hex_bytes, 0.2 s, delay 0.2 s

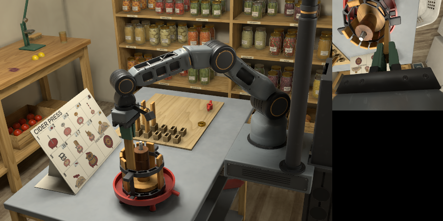R -159 662 1179, 0 100 0, -41 0 -91, 9. Base. Camera 971, -2 44 90, 100 5 0

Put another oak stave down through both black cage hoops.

800804984800800800ED5800800800
